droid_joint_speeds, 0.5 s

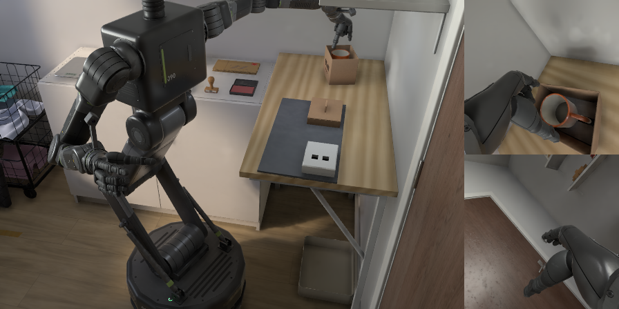R joints -31 14 46 141 34 -13 78, 320 -431 334, 94 32 10, 26 -89 38, 96, tips 15 -12 123, 21 106 124, 4 106 125, -13 107 122, -28 104 102. L joints 105 98 -110 60 64 -58 50, 252 849 160, 2 -1 -100, -21 -98 1, 71, tips 15 12 123, 15 -104 124, 6 -44 76, -9 -40 66, -21 -39 59. Torso joints 374. Base. Camera 925 -927 928, -47 65 -60, 82 57 -1

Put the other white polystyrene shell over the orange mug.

[0.00, 0.00, 0.00, 0.00, 0.00, 0.00, 0.00, 0.00, 0.000, 0.000, 0.000, 0.000, 0.000, 0.000, 0.000, 0.000, 0.000, 0.000, 0.000, 0.000, 0.000, 0.000, 0.000, 0.02, 0.07, 0.02, 0.12, 0.01, 0.05, -0.14, 0.45, 0.000, -0.026, 0.002, -0.001, 0.032, 0.002, 0.000, 0.000, 0.000, 0.000, 0.000, 0.000, 0.000, 0.000, 0.000, 0.000, 0.000, 0.000, 0.000]
